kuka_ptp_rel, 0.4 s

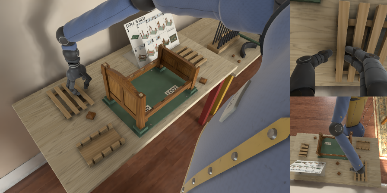R joints 69 36 -103 57 -58 0 46, 875 -412 794, 1 4 -100, 38 92 4, 36, tips 0 -30 176, 15 29 178, -15 29 178. Torso joints 945. Base. Camera 206 165 1694, 26 -59 -77, -91 -42 2

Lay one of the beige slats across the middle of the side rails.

PTP_REL {A1 -0.56, A2 -0.49, A3 -0.01, A4 -1.06, A5 0.46, A6 0.18, A7 -0.45}
GRIP(24.0)
SET_thumb({thumb_x 0.0, thumb_y 3.7, thumb_z -0.8})
SET_index({index_x 0.0, index_y -3.1, index_z -0.8})
SET_middle({middle_x 0.0, middle_y -2.3, middle_z -1.0})
